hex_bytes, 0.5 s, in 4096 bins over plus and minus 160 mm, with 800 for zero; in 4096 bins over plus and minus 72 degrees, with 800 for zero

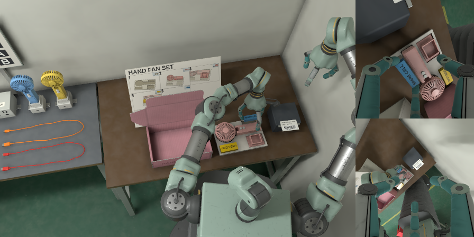R 499 1065 732, 0 100 0, 41 0 -91, 73, tips 0 -44 147, 39 22 146, -38 22 146. L 344 1417 732, 5 96 -29, 20 -30 -93, 85, tips 0 60 147, 40 -21 148, -41 -21 148. Base. Camera 2299, 0 89 46, 100 0 0

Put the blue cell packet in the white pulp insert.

7FC7FE7FF8008008007CD8008008008008008008008008008027F681D80E80180181C800800800800800800800800800800800800
